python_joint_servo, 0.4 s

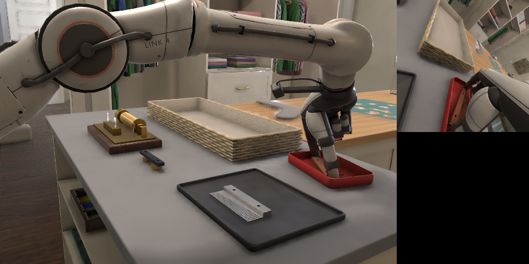R joints 51 51 44 12 72 -99, 642 -563 24, 5 -22 -97, 97 23 0, 78, tips 21 0 177, 21 133 178, 9 64 89, -14 60 80, -31 59 72. Torso joints 369. Camera -135 -503 287, 92 28 -26, 29 -96 2
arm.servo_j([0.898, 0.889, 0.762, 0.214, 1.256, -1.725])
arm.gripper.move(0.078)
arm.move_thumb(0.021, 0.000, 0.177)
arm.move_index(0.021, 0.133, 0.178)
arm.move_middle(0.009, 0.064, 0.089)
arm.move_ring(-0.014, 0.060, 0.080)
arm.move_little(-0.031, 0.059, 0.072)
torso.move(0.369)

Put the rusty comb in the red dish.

arm.servo_j([0.898, 0.889, 0.728, 0.187, 1.291, -1.710])
arm.gripper.move(0.081)
arm.move_thumb(0.021, -0.003, 0.177)
arm.move_index(0.021, 0.136, 0.178)
